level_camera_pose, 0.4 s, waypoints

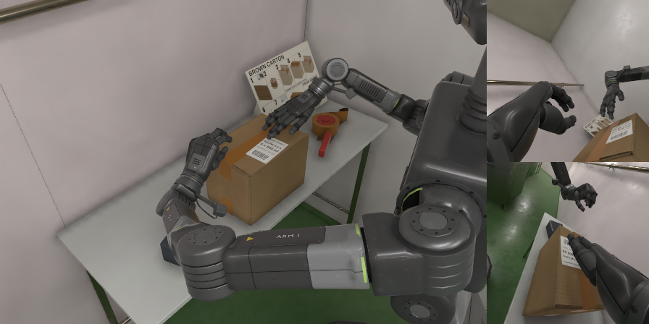R 147 715 988, -15 99 -8, -85 -17 -49, 24, tips 56 104 74, 26 144 97, 7 141 114, -18 144 97, -40 123 85. L -59 627 828, 41 30 86, -15 95 -27, 13, tips 15 -33 124, 24 -60 125, 7 -61 125, -10 -40 66, -22 -39 59. Base. Camera 1705, -1 64 77, 100 2 0
R537679497485599492415483451024t500500500i500500500m500500500r500500500l500500500 L485657457541530586485595473013t500500500i500500500m500500500r500500500l500500500 B500500500

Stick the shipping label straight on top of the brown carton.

R552671512481598490413479455029i500499500m497512488 L486657457541530586485595473013t502501500m501500500 B500499500
